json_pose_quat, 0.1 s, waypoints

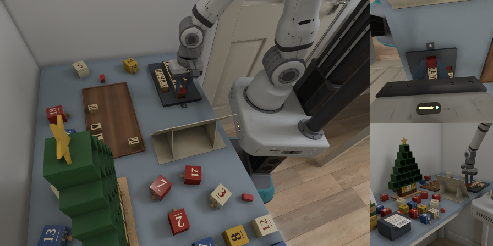R 387 -5 63, 0 0 -100, 96 29 0, 29. Base. Camera 463 564 601, -11 -60 -79, -99 4 11
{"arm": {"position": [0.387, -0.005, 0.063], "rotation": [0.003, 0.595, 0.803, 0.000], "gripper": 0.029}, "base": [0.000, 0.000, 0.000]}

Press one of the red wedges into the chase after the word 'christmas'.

{"arm": {"position": [0.388, -0.005, 0.064], "rotation": [0.000, 0.592, 0.806, -0.002], "gripper": 0.000}}
